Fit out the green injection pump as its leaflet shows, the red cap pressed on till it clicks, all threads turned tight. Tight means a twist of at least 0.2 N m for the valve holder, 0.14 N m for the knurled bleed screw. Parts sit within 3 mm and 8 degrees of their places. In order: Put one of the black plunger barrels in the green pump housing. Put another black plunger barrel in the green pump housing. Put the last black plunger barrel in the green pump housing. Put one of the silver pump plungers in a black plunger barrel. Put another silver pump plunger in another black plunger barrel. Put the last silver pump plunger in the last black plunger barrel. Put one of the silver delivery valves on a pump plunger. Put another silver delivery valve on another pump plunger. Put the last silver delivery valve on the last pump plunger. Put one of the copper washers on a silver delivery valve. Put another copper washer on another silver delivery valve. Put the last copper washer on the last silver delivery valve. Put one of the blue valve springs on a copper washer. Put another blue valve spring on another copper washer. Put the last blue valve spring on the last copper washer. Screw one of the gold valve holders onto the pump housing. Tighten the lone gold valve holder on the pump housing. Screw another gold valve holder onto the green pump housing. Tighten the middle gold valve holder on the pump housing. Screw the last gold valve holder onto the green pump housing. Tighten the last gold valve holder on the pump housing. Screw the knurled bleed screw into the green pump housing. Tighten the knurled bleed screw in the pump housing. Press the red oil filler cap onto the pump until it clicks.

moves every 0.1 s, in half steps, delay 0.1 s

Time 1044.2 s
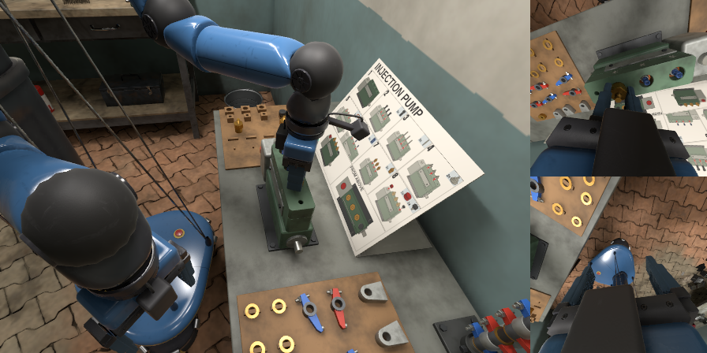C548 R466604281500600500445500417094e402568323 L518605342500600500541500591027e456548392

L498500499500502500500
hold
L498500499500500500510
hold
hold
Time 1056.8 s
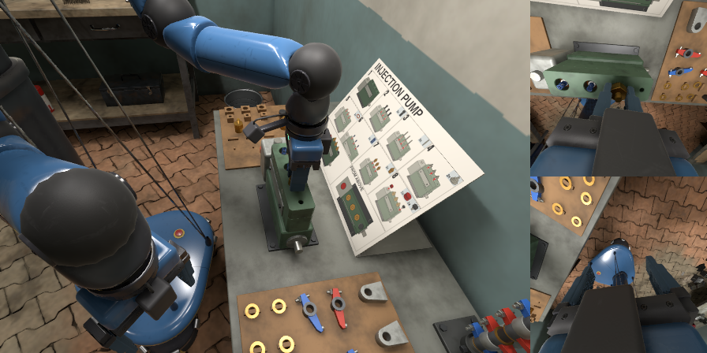C548 R466604281500600500445500417094e402568323 L518605342500600500485500401027e456548392

L500500500500610500500
L500500500500610500500
L500500500500610500500
L500500500500610500500
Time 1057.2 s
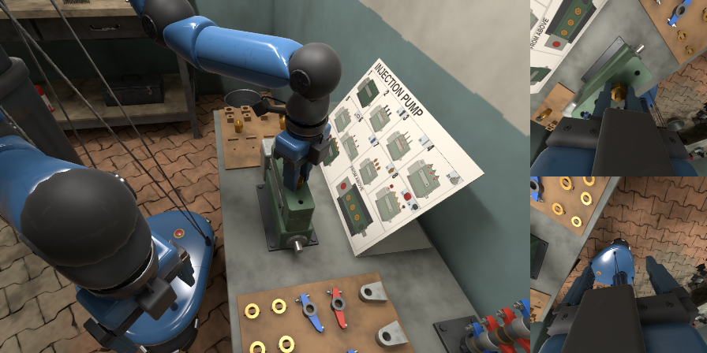C548 R466604281500600500445500417094e402568323 L518605342500600500416500445027e456548392

L500500500500610500500
L500500500500610500500
L500500500500610500500
L498500499500610500500
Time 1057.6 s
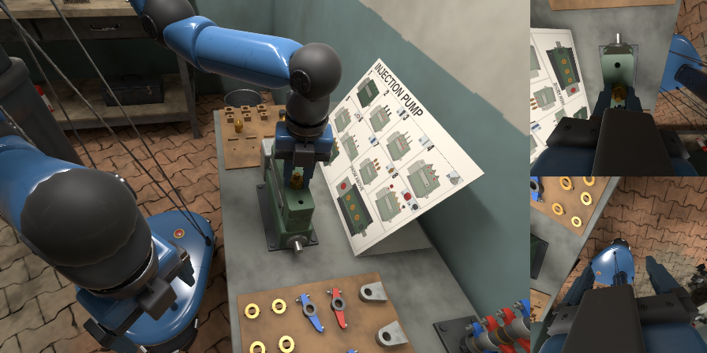C548 R466604281500600500445500417094e402568323 L518605342500600500406500535027e456548392

L498500499500610500500
L498500499500610500500
L498500499500612500500
L498500499500612500500
